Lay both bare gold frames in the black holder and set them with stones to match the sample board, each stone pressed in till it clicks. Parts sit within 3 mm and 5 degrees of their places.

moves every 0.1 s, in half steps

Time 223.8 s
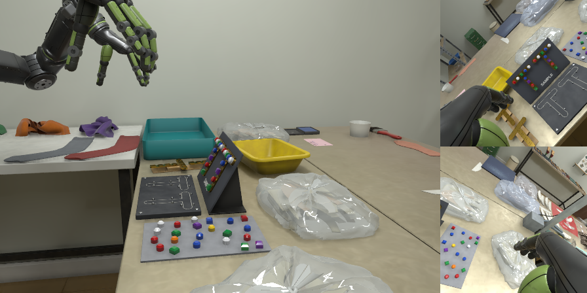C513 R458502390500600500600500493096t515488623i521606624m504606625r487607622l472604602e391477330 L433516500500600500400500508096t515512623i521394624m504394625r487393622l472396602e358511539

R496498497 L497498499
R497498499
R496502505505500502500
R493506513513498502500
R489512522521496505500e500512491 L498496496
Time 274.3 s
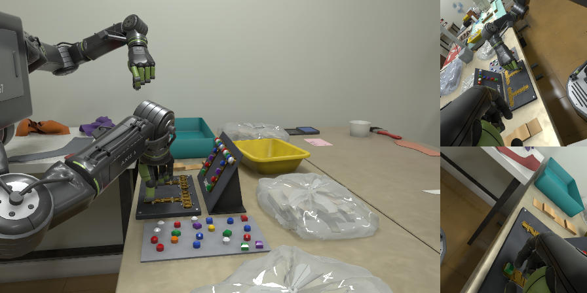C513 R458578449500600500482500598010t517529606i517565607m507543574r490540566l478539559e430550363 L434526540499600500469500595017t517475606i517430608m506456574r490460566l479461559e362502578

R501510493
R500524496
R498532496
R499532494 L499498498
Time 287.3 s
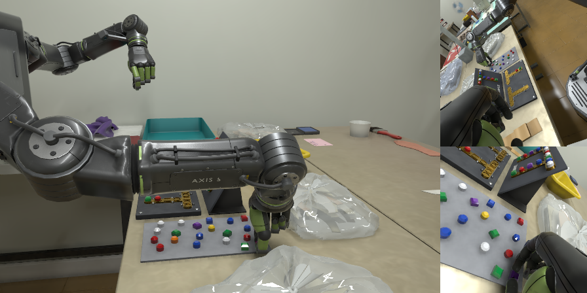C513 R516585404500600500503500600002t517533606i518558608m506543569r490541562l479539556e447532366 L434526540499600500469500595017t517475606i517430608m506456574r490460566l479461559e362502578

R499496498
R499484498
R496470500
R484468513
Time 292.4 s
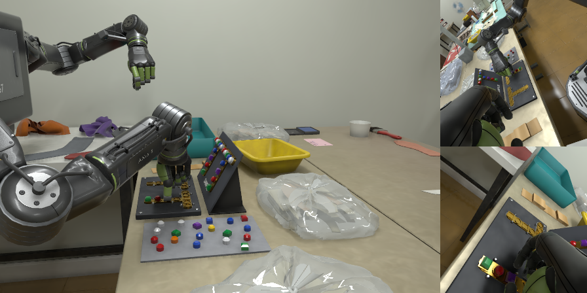C513 R467580454500600500488500599011t517528607i517566608m506543574r490540566l479539560e434549369 L434526540499600500468500595017t517475606i517430608m506456574r490460566l479461559e362502578

R499510498
R499504498
hold
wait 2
Rt500505500i500495500
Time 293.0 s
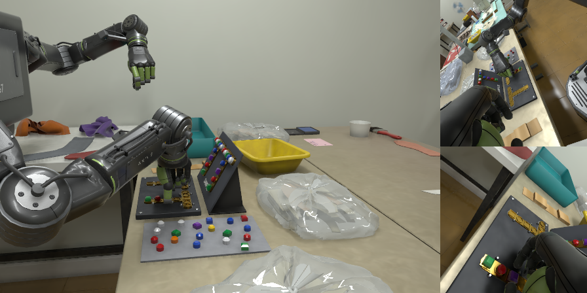C513 R467581454500600500488500599011t517528607i517566608m506543574r490540566l479539560e434550369 L434526540500600500469500595017t517475606i517430608m506456574r490460566l479461559e362502578

hold
Ri501495500
Ri501495500
Rt500501500i501495500
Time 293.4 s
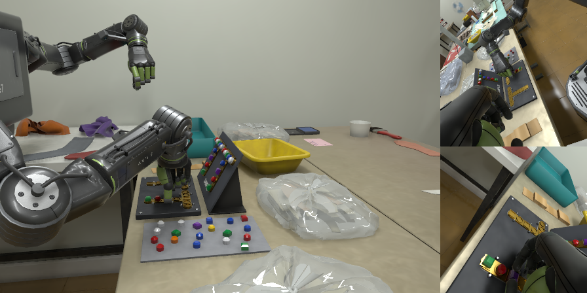C513 R467581454500600500488500599004t517533607i518560608m506543574r490540566l479539560e434550369 L434526540499600500469500595017t517475606i517430608m506456574r490460566l479461559e362502578

Rt500502500i500495500
Rt500499499i500499499
Rt500500498i500499498m500500498r500501498l500500498
Rt501503498i501497498m500500497
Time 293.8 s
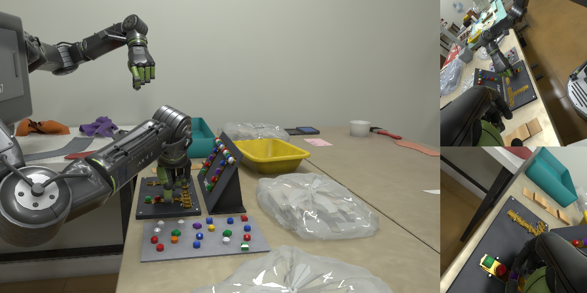C513 R467581454500600500488500599003t517532606i518558608m506543573r490540565l479539559e434550369 L434526540499600500468500595017t517475606i517430608m506456574r490460566l479461559e362502578

Rr500500497l500500497
R498498496t500502500m500500498r499500498
Rm500500498
Rr500501499
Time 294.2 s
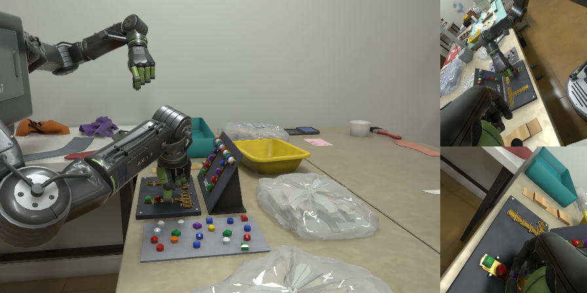C513 R467581454500600500488500599002t518533606i519558608m506543570r490540562l479539557e434550369 L434526540500600500469500595017t517475606i517430608m506456574r490460566l479461559e362502578

Ri500497499l500501499
hold
Ri500499499
Rt500500499i501500500r500499500l500499501
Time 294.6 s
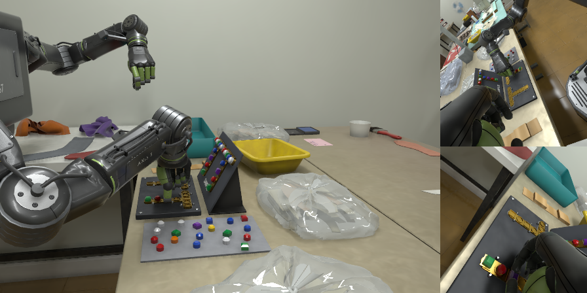C513 R467581454500600500488500599002t518533607i518558608m506543569r490541562l478540556e434550369 L434526540499600500469500595017t517475606i517430608m506456574r490460566l479461559e362502578

Rt500497501i500502500
Rt500495501i500504500
Rt500494500i499508499m500500501r500500501
Rt500498499i499506499m500500503r500500502l501500502
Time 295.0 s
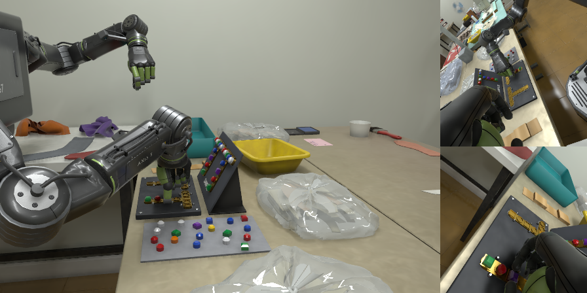C513 R467581454500600500488500599009t518528607i519563608m506543570r490540562l478539557e434550369 L434526540499600500469500595017t517475606i517430608m506456574r490460566l479461559e362502578

Ri499503500m500500504
Rt500501500r500500502
R499492498r500500502l500500501
R499484498m500500501l500500501
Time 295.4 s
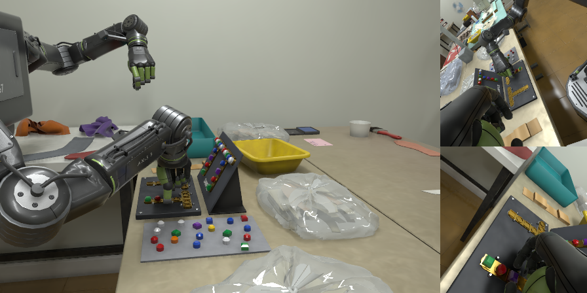C513 R467581454500600500488500599011t518528606i518566608m506543573r490540565l479539559e434550369 L434526540499600500469500595017t517475606i517430608m506456574r490460566l479461559e362502578

R502480492
R507486480
R508492477
hold
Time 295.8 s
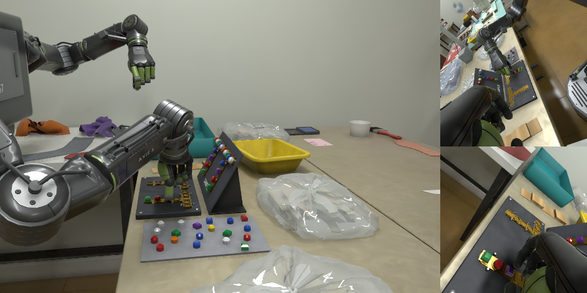C513 R469578451500600500488500599011t518528606i518566608m506543574r490540566l479539559e435548367 L434526540499600500469500595017t517475606i517430608m506456574r490460566l479461559e362502578

R500498496
hold
hold
R500502496
R501510493
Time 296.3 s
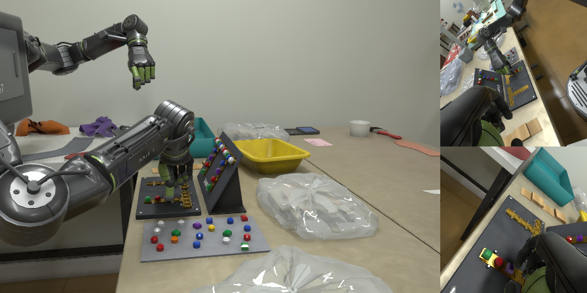C513 R469578450500600500487500599011t518528606i518566608m506543574r490540566l479539559e435548367 L434526540499600500468500595017t517475606i517430608m506456574r490460566l479461559e362502578

R499524494
R498534496
R499534494
hold
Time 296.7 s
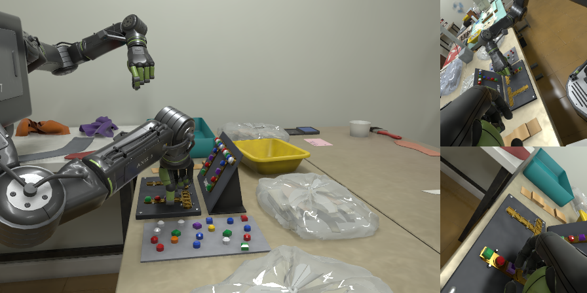C513 R469581451500600502488498599010t518528606i518564603m506543574r490540566l479539559e433549367 L433526540500600500468500595017t517475606i517430608m506456574r490460566l479461559e362502578

Ri499502506
Ri498503507
R498520488i498503508
R499494489i498504509
R500470487i498504508
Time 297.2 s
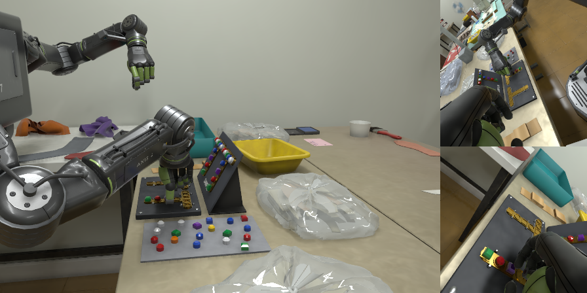C513 R469579451500600501487499599010t518529607i518565608m506543574r490540566l479539559e434549366 L433526540500600500469500595017t517475606i517430608m506456574r490460566l479461559e362502578

R510468472497490499500i499504505
R521476455500478500500i500500499
R533488430500474500500i501498496
R543496411500472500500
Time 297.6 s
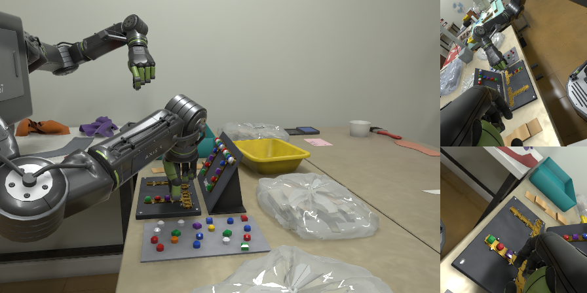C513 R474575441500600500475500597011t518528607i517567610m506543574r490540566l479539559e436544362 L434526540499600500469500595017t517475606i517430608m506456574r490460566l479461559e362502578

R550502398500472500500
R549510397500474500500i500499499
R543512411500474500500
R535512426500472500500
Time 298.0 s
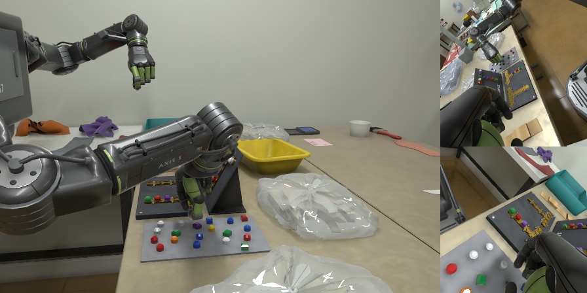C513 R484577420500600500456499590011t518529607i517566608m506543574r490540566l479539559e438539357 L434526540500600500468500595017t517475606i517430608m506456574r490460566l479461559e362502578

R524510448499472498500
R515510465499476498500
R507506483500484500500
hold
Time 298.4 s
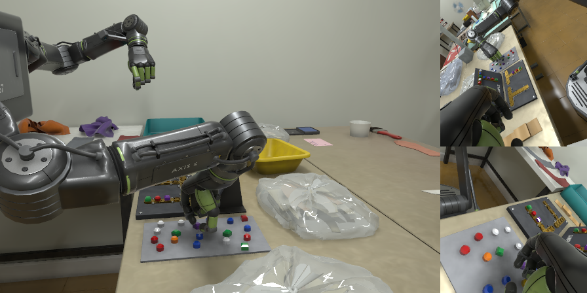C513 R488579412500600501441499581011t517529607i517566608m506543574r490540566l479539559e441536359 L434526540500600500468500595017t517475606i517430608m506456574r490460566l479461559e362502578

hold
R499514498
R502528499499500498500
R500526500
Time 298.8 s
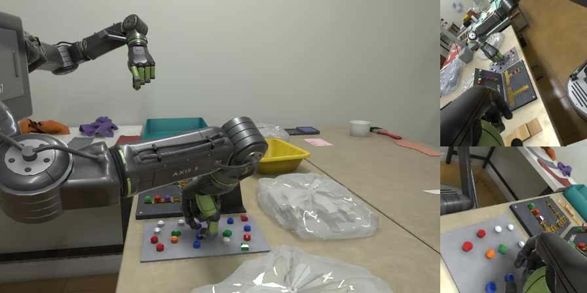C513 R488582412500600500441500581011t517529607i517566608m506543574r490540566l479539559e441537360 L434526540500600500469500595017t517475606i517430608m506456574r490460566l479461559e362502578

R499514498
R499506498
hold
hold
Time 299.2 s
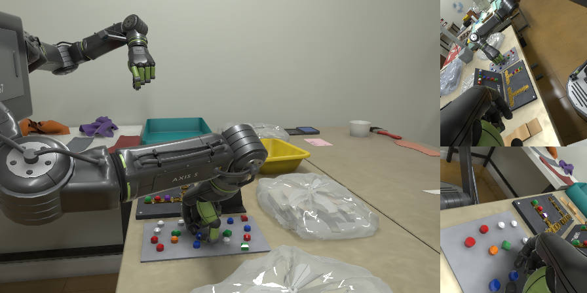C513 R489585412500600500441500581011t517529607i517566608m506543574r490540566l479539559e441537360 L434526540499600500469500595017t517475606i517430608m506456574r490460566l479461559e362502578

hold
Rt500505500i501495500
hold
Ri500495500
Ri500495500
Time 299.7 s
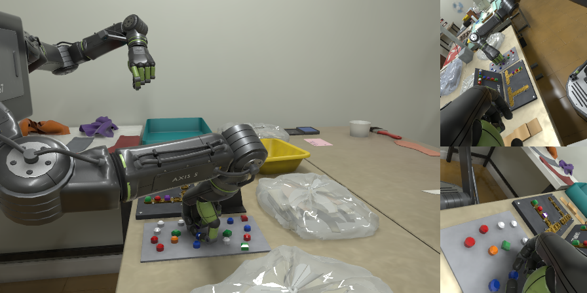C513 R489585412500600500441500581003t518533607i518561608m506543574r490540566l479539559e441537360 L434526540499600500469500595017t517475606i517430608m506456574r490460566l479461559e362502578

Rt500501500i500495500
Rt500497499i500499499
Rt500499499i500499499m500501499r500500499l500500499
Rm500500498r500500498l500500498
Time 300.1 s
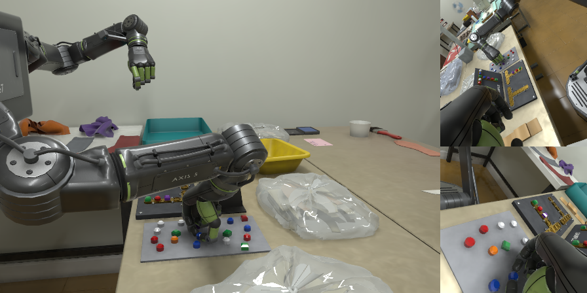C513 R489585412500600500441500581005t517531606i518559608m506543573r490540565l479539559e441537360 L434526540499600500469500595017t517475606i517430608m506456574r490460566l479461559e362502578

Rt500502499i500497499m500500497r500500497
Rm500500497l500501498
R497490499t500502500r500501498
R499476498
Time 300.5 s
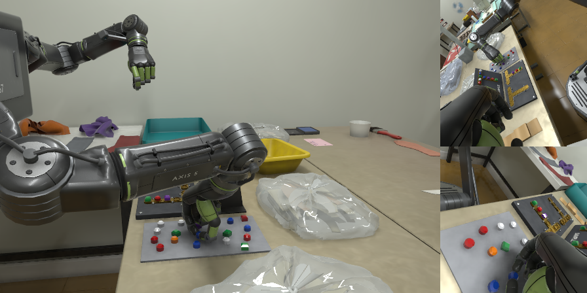C513 R489583412500600500441500581003t517533606i518558608m506544570r490541562l478540557e441537360 L434526540499600500469500595017t517475606i517430608m506456574r490460566l479461559e362502578

R497466506500504500500m500500499l501500499
R490466524500514500500
R479470545500520500500
R472474567500520500500
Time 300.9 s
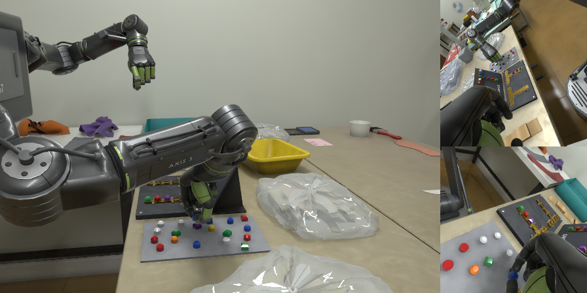C513 R486577419500600500450500586003t517533607i518558608m506543569r491541562l479540556e440537359 L434526540499600500469500595017t517475606i517430608m506456574r490460566l479461559e362502578

R468480583500520500500
R466486589501520502500
R466494589501520502500
R465500587502520499500
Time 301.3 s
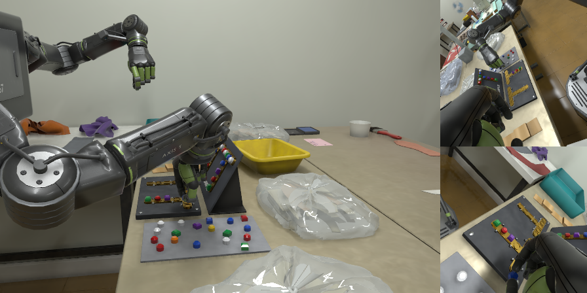C513 R479575439500600500463500593003t517533607i518558608m506543569r491541562l479540556e440541365 L434526540499600500468500595017t517475606i517430608m506456574r490460566l479461559e362502578

R468508581502520499500
R473514569502520499500
R478518553500520500500
R484518534500520500500
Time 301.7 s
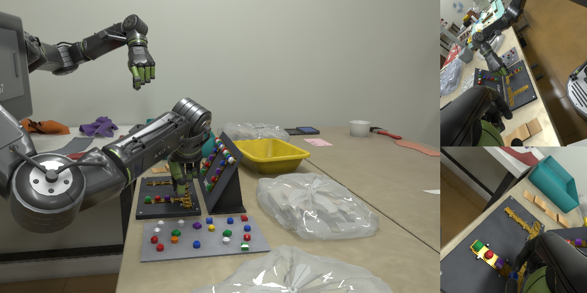C513 R474578453500600500478500597003t517533607i518558608m506543569r491541562l479540556e439546372 L434526540499600500469500595017t517475606i517430608m506456574r490460566l479461559e362502578

R492512518502516499500
hold
R497498499
hold
hold
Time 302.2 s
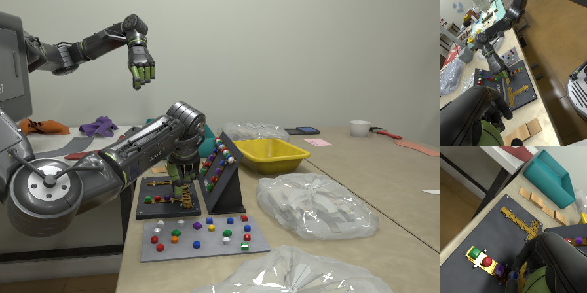C513 R473579455500600500483500599003t517533607i518558608m506543569r491541562l479540556e437548372 L434526540500600500469500595017t517475606i517430608m506456574r490460566l479461559e362502578

R499508498
R499514498
R499510498
hold
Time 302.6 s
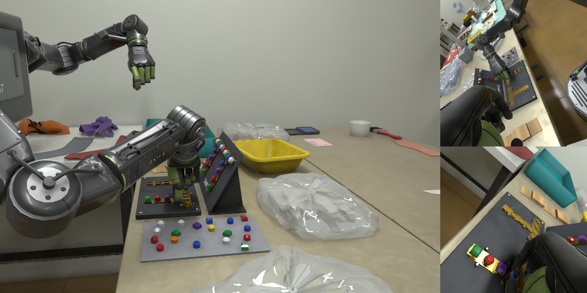C513 R473581455500600500483500599003t517533606i518558608m506543569r491541562l479540556e437548372 L434526540499600500469500595017t517475606i517430608m506456574r490460566l479461559e362502578

R499500498
hold
Ri500499499
R499502498i500499500
Rt500499500i500501500
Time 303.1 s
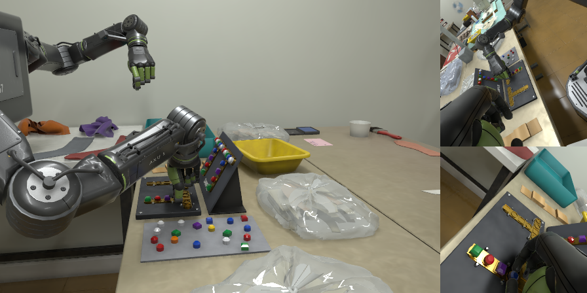C513 R473581455500600500483500599002t517533606i518558608m506543569r491541562l479540556e437549372 L434526540499600500469500595017t517475606i517430608m506456574r490460566l479461559e362502578

Rt500496502i500503500
R499498498t500494502i499505500
R499488498t500494500i499507500m500500502r500500502l500500502
R498478496t500495500i499504500
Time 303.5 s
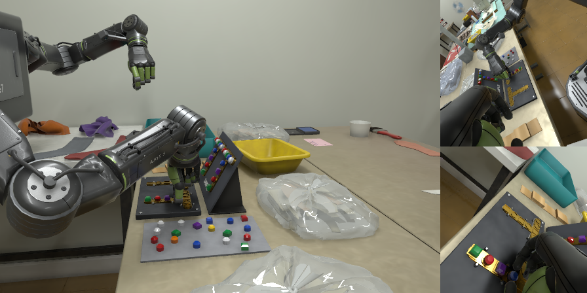C513 R473581455500600500483500599010t517528607i518564608m506543570r491541562l479540556e437548372 L434526540499600500468500595017t517475606i517430608m506456574r490460566l479461559e362502578

R502478487t500500499m500500504r500499503l500499502
R506488481r499500502
R507496480r499500502l500500501
R506502486m500500501r500500501l500500501
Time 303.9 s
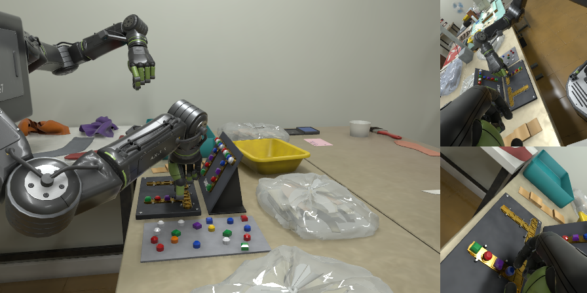C513 R474578452500600500483500599011t517528606i517565608m506543573r490541565l479539558e437547370 L434526540500600500469500595017t517475606i517430608m506456574r490460566l479461559e362502578

R501512490
R500522496
R498526496
R499530494
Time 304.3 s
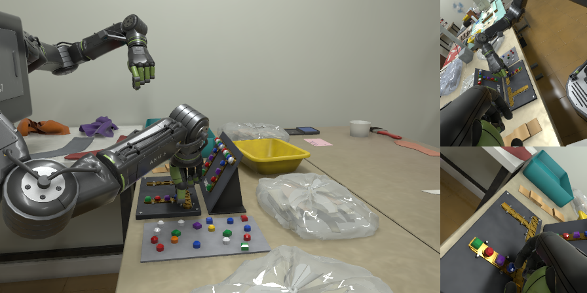C513 R475580452500600502483498599010t518528606i518564604m506543574r490540566l479539559e437548370 L434526540500600500468500595017t517475606i517430608m506456574r490460566l479461559e362502578

R498528492i499502504
Ri499503506
Ri499503507
Ri498504508
R497520490i498505508
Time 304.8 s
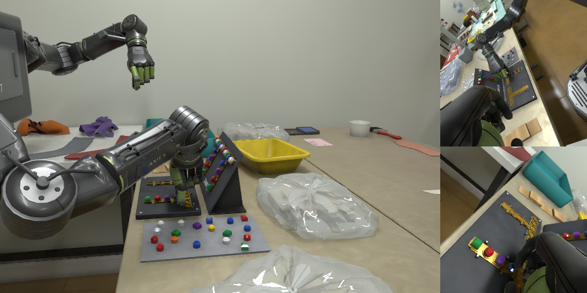C513 R475580452500600503483497598010t518528606i518563604m506543574r490540566l479539559e436548370 L433526540500600500468500595017t517475606i517430608m506456574r490460566l479461559e362502578

R499496489i498506509
R498472488496498500500
R500468475499486498500i499505506
R501476459500472496500i500500499
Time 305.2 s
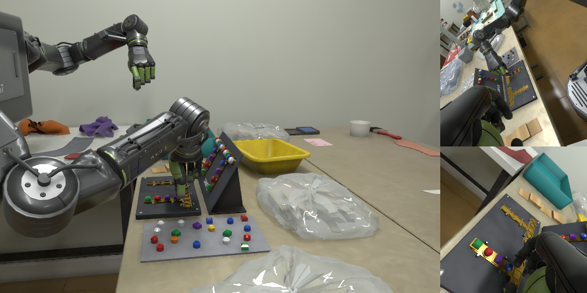C513 R475576449500600501479499598013t517528606i516569613m506543574r490540566l479539559e438546369 L434526540499600500469500595017t517475606i517430608m506456574r490460566l479461559e362502578

R502490433500466496500i501497496
R501496413503464496500i501497495
R502502403503464496500
R503510401503464496500
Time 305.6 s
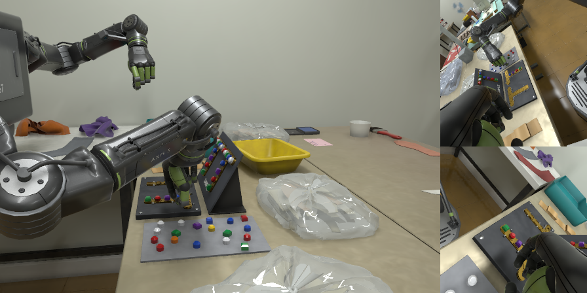C513 R476575432503600503454499589011t517528606i518566608m506543574r490540566l479539559e437542360 L434526540500600500469500595017t517475606i517430608m506456574r490460566l479461559e362502578

R504512414503466496500
R503514430502464495500
R502512449502464495500
R500510466503466496500
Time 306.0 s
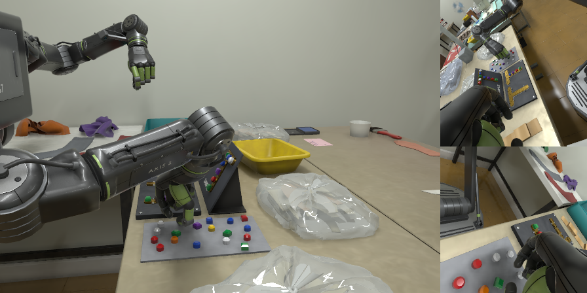C513 R477578417506600506432499573011t518528606i518566608m506543574r490540566l479539559e435540354 L434526540499600500468500595017t517475606i517430608m506456574r490460566l479461559e362502578

R500506484501480497500
hold
hold
hold
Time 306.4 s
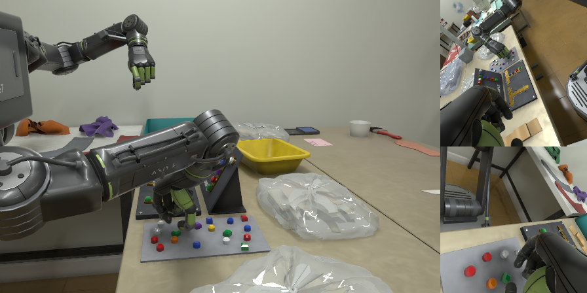C513 R477579415506600507426500567011t518528606i518566608m506543574r490540566l479539559e436539354 L434526540499600500469500595017t517475606i517430608m506456574r490460566l479461559e362502578

R498514496
R498528496
R497526499
R497514499
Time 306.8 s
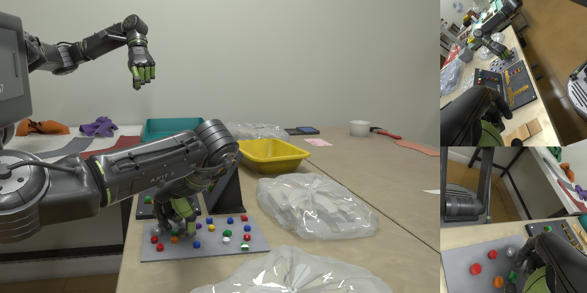C513 R477584415506600507426500567011t517528606i518566608m506543574r490540566l479539559e435540355 L434526540499600500469500595017t517475606i517430608m506456574r490460566l479461559e362502578

hold
hold
hold
Rt500504500i500495500
R500500500
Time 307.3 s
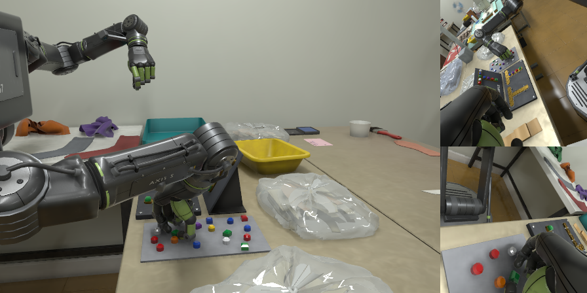C513 R477584415506600507426500567010t518529606i518565608m506543574r490540566l479539559e435541355 L434526540499600500469500595017t517475606i517430608m506456574r490460566l479461559e362502578

Ri501495500
Rt500502500i501495500
R499498498t500502500i501495500
Rt500502500i500495500
